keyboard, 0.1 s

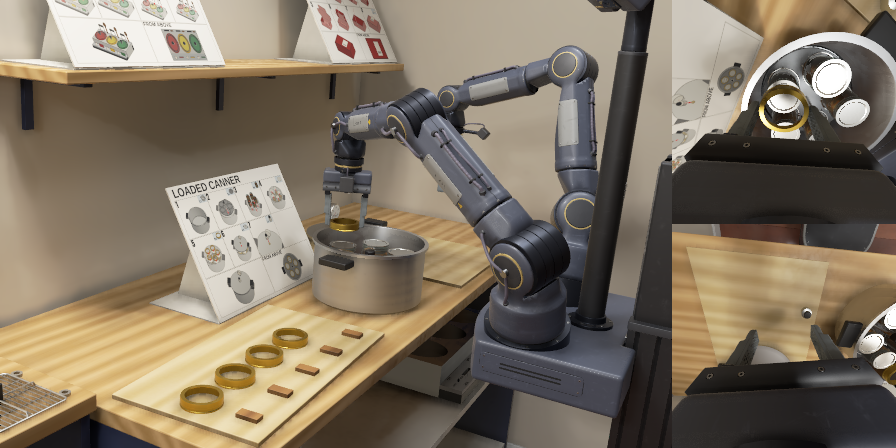R 312 381 1938, 0 100 0, -33 0 -94, 76. L 51 443 1729, 0 100 0, 100 0 -7, 70. Base. Camera 613, 2 25 97, 100 -7 0

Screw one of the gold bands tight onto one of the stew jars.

L> f4 x12
